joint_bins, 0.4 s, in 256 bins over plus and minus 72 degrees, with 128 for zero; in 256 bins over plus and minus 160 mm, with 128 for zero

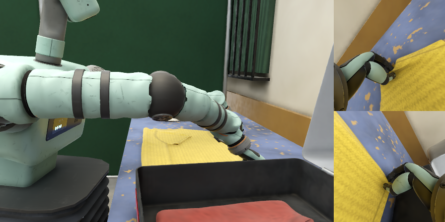R joints 108 12 -103 56 -129 66 -125, 642 72 12, 1 -12 -99, 99 13 0, 6, tips 14 34 101, 17 51 103, 4 54 104. L joints 66 57 -23 25 84 -60 -1, 666 585 11, 0 0 -100, -98 -20 0, 6, tips 13 -33 101, 18 -51 103, 3 -53 103. Torso joints 168. Base. Camera 457 -615 352, -11 98 -19, 99 11 2

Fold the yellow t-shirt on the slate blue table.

128 127 128 126 129 128 127 108 127 121 129 129 133 128 128 129 128 129 127 128 125 128 128 126 111 128 135 129 128 124 129 128 125 129 128 128 128 128
